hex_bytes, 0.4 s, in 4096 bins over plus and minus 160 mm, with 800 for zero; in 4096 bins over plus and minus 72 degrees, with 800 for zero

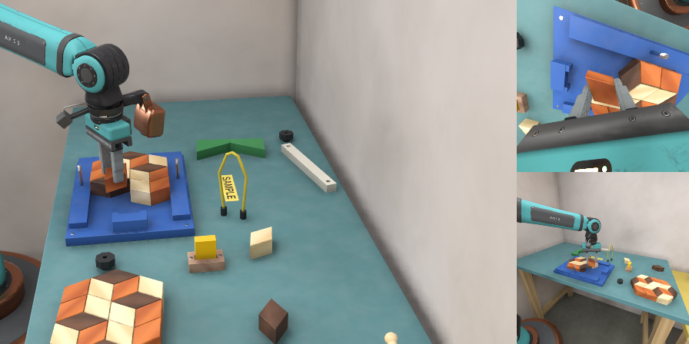R -304 657 1334, 0 100 0, -62 0 79, 40. Base. Camera 757, 0 44 90, 100 0 0

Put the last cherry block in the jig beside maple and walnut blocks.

7FA7FF8AB7FE8017F1BB2800800800
